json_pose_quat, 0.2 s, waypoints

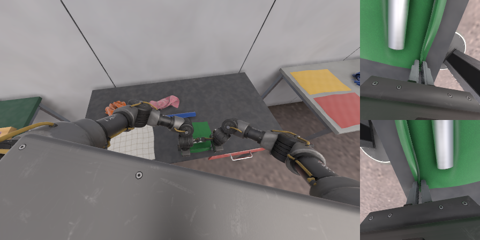R 404 -153 813, 0 0 -100, 94 35 0, 8. L 338 31 813, 0 0 -100, -94 -35 0, 8. Base. Head 12 60. Camera 114 13 1623, 49 10 -87, 21 -98 0
{"right": {"position": [0.404, -0.153, 0.813], "rotation": [0.001, -0.572, -0.821, 0.001], "gripper": 0.008}, "left": {"position": [0.338, 0.031, 0.813], "rotation": [0.000, 0.821, -0.570, -0.002], "gripper": 0.008}, "base": [0.000, 0.000, 0.000], "head": [0.210, 1.048]}

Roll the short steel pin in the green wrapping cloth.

{"right": {"position": [0.408, -0.152, 0.812], "rotation": [0.001, -0.572, -0.820, 0.000], "gripper": 0.005}, "left": {"position": [0.341, 0.033, 0.811], "rotation": [0.000, 0.822, -0.570, -0.002], "gripper": 0.005}}
